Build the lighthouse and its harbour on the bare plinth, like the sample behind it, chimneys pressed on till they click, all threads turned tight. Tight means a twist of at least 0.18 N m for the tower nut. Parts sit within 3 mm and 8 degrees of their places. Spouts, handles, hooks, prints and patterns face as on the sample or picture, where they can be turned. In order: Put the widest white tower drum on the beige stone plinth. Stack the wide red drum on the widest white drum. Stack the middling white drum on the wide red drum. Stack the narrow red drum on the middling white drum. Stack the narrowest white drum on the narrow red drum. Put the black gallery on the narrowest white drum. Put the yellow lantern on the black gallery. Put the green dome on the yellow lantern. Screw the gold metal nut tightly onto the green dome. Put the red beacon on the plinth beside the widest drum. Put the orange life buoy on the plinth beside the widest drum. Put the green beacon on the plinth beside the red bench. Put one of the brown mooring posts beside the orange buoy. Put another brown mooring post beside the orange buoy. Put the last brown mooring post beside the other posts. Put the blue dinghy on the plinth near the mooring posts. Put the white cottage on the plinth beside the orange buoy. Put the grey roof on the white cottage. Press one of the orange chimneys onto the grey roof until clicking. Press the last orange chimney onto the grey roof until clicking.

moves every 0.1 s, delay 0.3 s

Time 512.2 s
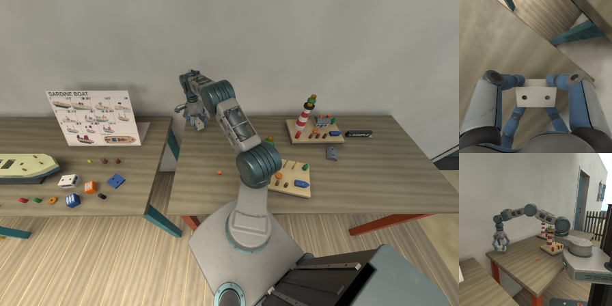C554 R453668431500600500522500598063t500459657i541500657m500541657r459500658e491583372 E465554

R558490479499527500500
R558491479499528500500
R558491479499529500500e540482477
R559491479499530500500
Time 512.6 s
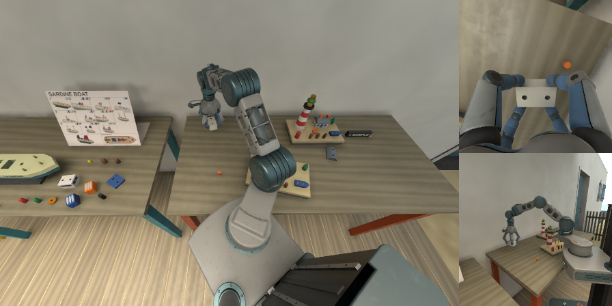C554 R474663423500600501553500585063t500459657i541500657m500541657r459500658e504572365 E465554

R559491478499530500500
R558492478499529500500
R558492479499529499500
R559491479499530499500
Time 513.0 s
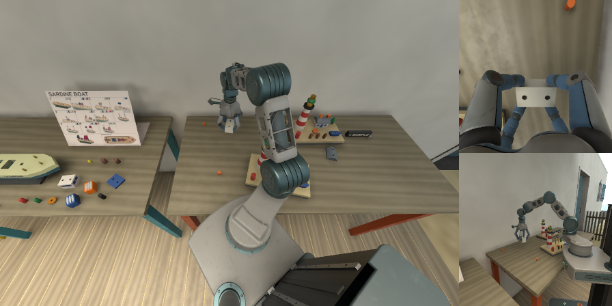C554 R500659414499600501585500553063t500459657i541500657m500541657r459500658e522563355 E465554

R558491479500529500500
R558491479500528500500
R558491478499528500500e527495475
R555491474499528500500e525495473
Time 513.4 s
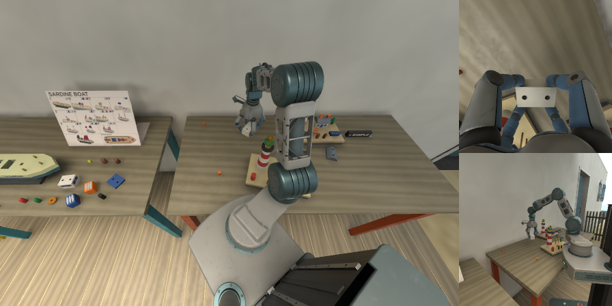C554 R525656404500600500599500511063t500459657i541500657m500541657r459500658e536557343 E465554

R553491469500528499500e522493470
R548491463500529499500
R542492457499529500500
R532492451499528500500
